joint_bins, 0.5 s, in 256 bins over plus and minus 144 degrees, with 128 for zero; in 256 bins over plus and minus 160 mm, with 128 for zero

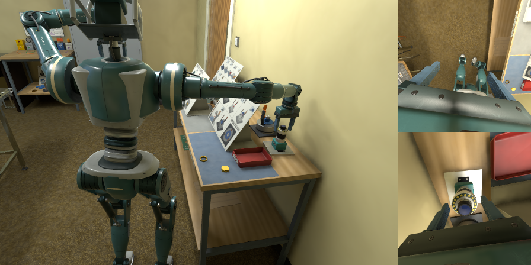R joints 62 91 -77 55 -80 78 -55, 286 -732 130, 0 1 -100, -31 95 1, 72. L joints 138 40 -108 104 -52 97 -120, 382 166 420, 0 0 -100, 0 -100 0, 110. Torso joints 424. Base. Camera -787 -363 684, 87 5 -50, 8 -100 3

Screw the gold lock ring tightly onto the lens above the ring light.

135 129 140 129 117 144 99 146 128 128 128 128 128 128 128 255 128 128 128 128
